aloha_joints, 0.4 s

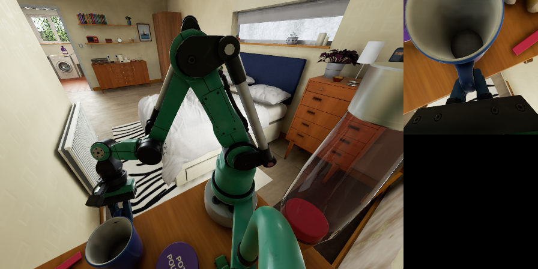R joints -14 28 152 22 96 75, 243 131 39, -19 33 -92, 87 50 0, 14. Camera 21 254 405, 19 -80 -56, -97 -24 0
[-0.252, 0.481, 2.653, 0.382, 1.673, 1.318, 0.18]

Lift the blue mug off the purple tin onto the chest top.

[-0.252, 0.490, 2.663, 0.382, 1.673, 1.318, 0.47]
